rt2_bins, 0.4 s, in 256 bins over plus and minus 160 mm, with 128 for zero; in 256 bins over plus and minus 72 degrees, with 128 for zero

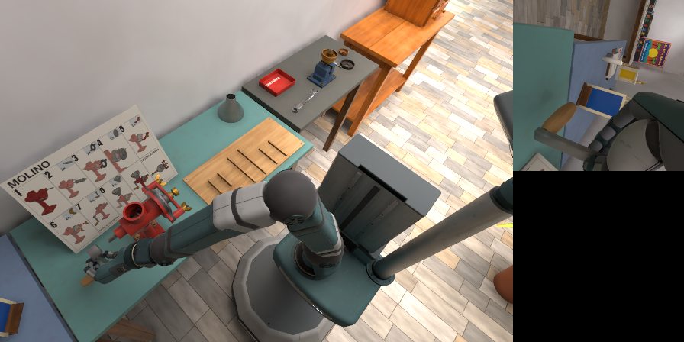R 517 -413 125, 12 -84 -53, 99 16 -1, 3, tips 12 37 123, 16 56 124, 2 55 126. Base. Camera 426 3 944, -44 -34 -83, -70 71 9

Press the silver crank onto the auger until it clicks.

0 126 127 128 124 126 128 255 128 128 128 128 128 128 128 128 128 128 128 128
